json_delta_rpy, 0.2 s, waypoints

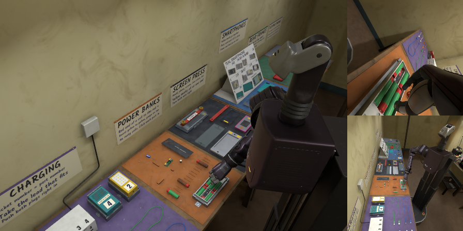R 185 -246 883, 36 -21 -91, 51 86 0, 14, tips 13 20 104, 13 58 105, 5 36 62, -8 34 55, -18 33 50. Base. Camera 275 568 1885, 10 -78 -62, -99 -15 2

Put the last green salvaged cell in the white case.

{"arm": {"position": {"x": 0.5, "y": -1.0, "z": 0.0}, "rotation": {"roll": 0.0, "pitch": -0.1, "yaw": 0.0}, "thumb": {"thumb_x": -0.2, "thumb_y": 0.0, "thumb_z": 0.0}, "index": {"index_x": -0.2, "index_y": 0.1, "index_z": 0.0}, "middle": {"middle_x": -0.1, "middle_y": -0.1, "middle_z": 0.4}, "ring": {"ring_x": 0.0, "ring_y": 0.0, "ring_z": -0.3}, "little": {"little_x": 0.2, "little_y": 0.0, "little_z": 0.1}}}
